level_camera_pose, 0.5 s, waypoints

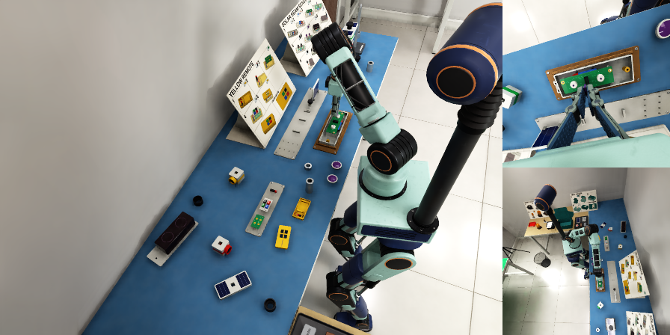R 272 1140 1230, 0 100 2, -41 1 -91, 7. Base. Camera 2036, -6 77 63, 100 8 0
R568785558500600502459501409007 B500500500

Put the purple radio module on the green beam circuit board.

R570786556500600501459501409000
